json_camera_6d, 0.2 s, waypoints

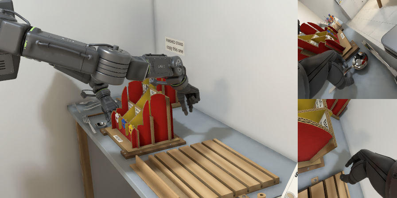R 142 42 1435, 19 97 16, 51 -24 83, 14, tips 13 21 105, 13 58 105, 5 36 62, -8 34 56, -18 33 50. L -166 105 1738, 15 93 34, -48 -24 85, 6, tips 15 -26 91, 15 -53 92, 6 -37 63, -8 -34 56, -18 -33 50. Base. Camera 612, -6 -95 -31
{"right": {"position": [0.142, 0.042, 1.435], "rotation": [-0.839, 0.073, 0.539, 0.510, -0.238, 0.826], "gripper": 0.014, "thumb": [0.013, 0.021, 0.105], "index": [0.013, 0.058, 0.105], "middle": [0.005, 0.036, 0.062], "ring": [-0.008, 0.034, 0.056], "little": [-0.018, 0.033, 0.050]}, "left": {"position": [-0.166, 0.105, 1.738], "rotation": [-0.864, 0.296, -0.407, -0.479, -0.235, 0.846], "gripper": 0.006, "thumb": [0.015, -0.026, 0.091], "index": [0.015, -0.053, 0.092], "middle": [0.006, -0.037, 0.063], "ring": [-0.008, -0.034, 0.056], "little": [-0.018, -0.033, 0.050]}, "base": [0.000, 0.000, 0.000]}

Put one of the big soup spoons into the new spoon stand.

{"right": {"position": [0.142, 0.042, 1.435], "rotation": [-0.839, 0.073, 0.539, 0.510, -0.239, 0.826], "gripper": 0.014, "thumb": [0.012, 0.021, 0.105], "index": [0.012, 0.058, 0.105], "middle": [0.005, 0.037, 0.062], "ring": [-0.008, 0.034, 0.055], "little": [-0.018, 0.033, 0.049]}, "left": {"position": [-0.166, 0.105, 1.738], "rotation": [-0.864, 0.296, -0.406, -0.478, -0.236, 0.846], "gripper": 0.001, "thumb": [0.014, -0.031, 0.091], "index": [0.015, -0.048, 0.092], "middle": [0.006, -0.037, 0.062], "ring": [-0.008, -0.034, 0.055], "little": [-0.017, -0.033, 0.050]}, "base": [0.000, 0.000, 0.000]}
